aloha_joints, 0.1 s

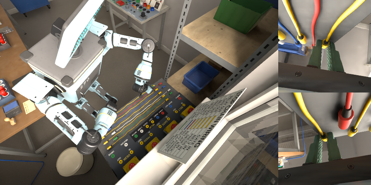R joints 101 18 -128 117 90 -99 40, 229 -225 15, -31 -70 -64, 91 -41 0, 12. L joints 110 25 -132 105 52 -96 -20, 466 291 17, 32 70 -64, -91 42 1, 12. Torso joints 429. Base. Camera 645 -311 983, -23 44 -87, 90 44 -1
[1.915, 0.432, -2.308, 1.826, 0.901, -1.671, -0.347, 0.11, 1.763, 0.309, -2.226, 2.034, 1.578, -1.727, 0.690, 0.11, 0.429, 0.000, 0.000, 0.000]

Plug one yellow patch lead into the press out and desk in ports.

[1.926, 0.438, -2.293, 1.839, 0.917, -1.673, -0.349, 0.00, 1.777, 0.320, -2.217, 2.051, 1.577, -1.724, 0.703, 0.00, 0.429, 0.000, 0.000, 0.000]
